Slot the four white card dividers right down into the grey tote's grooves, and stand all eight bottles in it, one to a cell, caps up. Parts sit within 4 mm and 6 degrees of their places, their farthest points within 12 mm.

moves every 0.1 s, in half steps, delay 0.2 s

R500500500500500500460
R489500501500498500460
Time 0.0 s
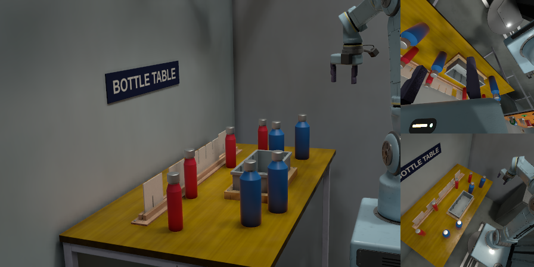C512 R627552657504600504560501420072e633486576

R472498502501496499460
R448504505504494496460
R425514506505492494467
R408524507505488494500
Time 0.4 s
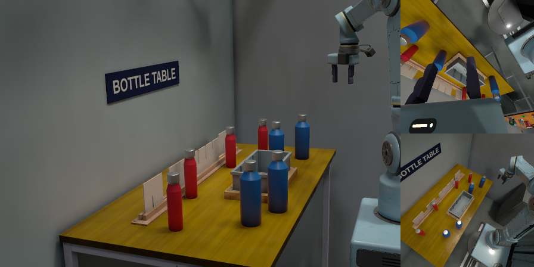C512 R621552657505600505562501422038e632486577

R400530508505488494500
R400532508505488494500
R400534508507488493500
R403534507507488493500
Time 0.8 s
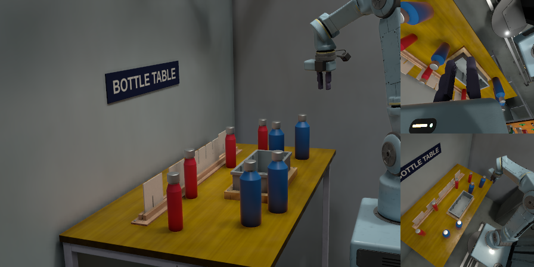C512 R603557659509599509568501427019e629487581

R400534508507488495500
R400534508507486495500
R403534507508486494500
R400536508508488494500
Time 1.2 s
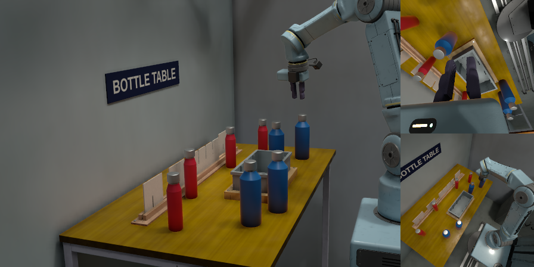C512 R579565661513598515575501434019e618491591

R400536508507488495500
R400536508507488495500
R403536507507488495500
R400538508508488494500e437544535
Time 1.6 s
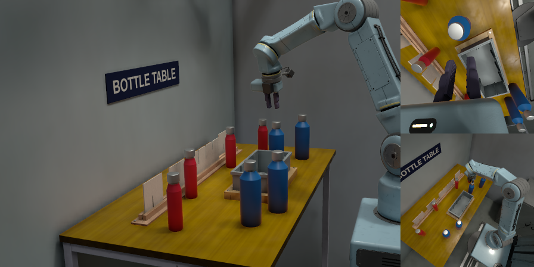C512 R558573663515596522581500442019e606498600

R403536507510488495500
R404536509508488497500
R403538507507488495500
R403540507507486495500
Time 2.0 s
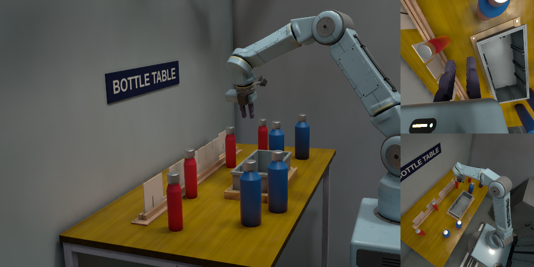C512 R536581664517594529586500449019e591508606

R406542507508486497500
R411540507508488497500
R417542507508490497500
R437538505507492498500
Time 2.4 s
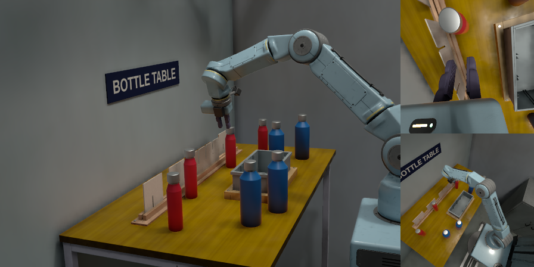C512 R515589666517592535591500458019e574522609

R462532504
R485518502503498500500
R494508500
hold
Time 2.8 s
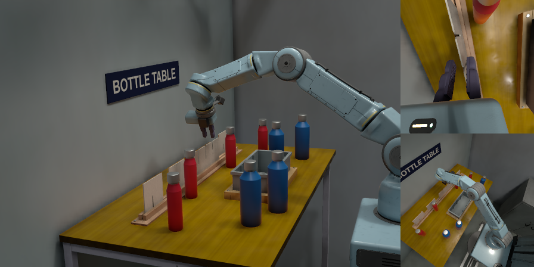C512 R506596667517591539592500461019e566531609

hold
R501502501
R499518504
R493536507500498500500
R491550508
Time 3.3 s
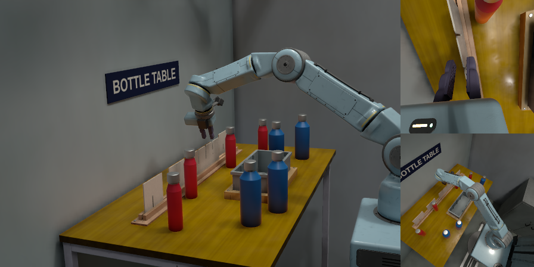C512 R506596667516590539592500461019e566532610

R490550505
R492538503
R495524503
R499510501
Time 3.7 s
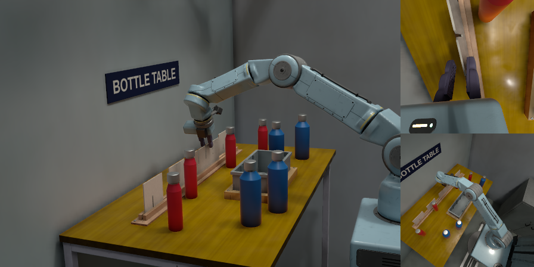C512 R504606668516590539592500462019e563537611

R500504500
hold
R500500500500500500481
hold
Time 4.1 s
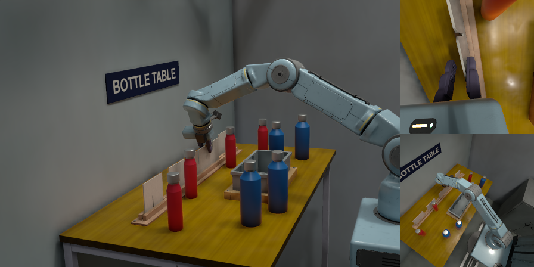C512 R503609669516590540592500462019e563538612

hold
hold
hold
hold
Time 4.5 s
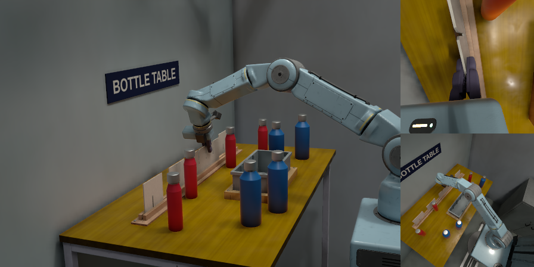C512 R503609669516590540592500462002e563538612

hold
hold
R500480500
R500456500
R501428499
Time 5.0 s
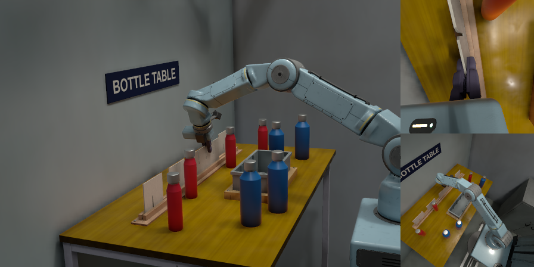C512 R503607669516590540592500462002e563538611

R501408499
R503394497
R505392497
R508392494
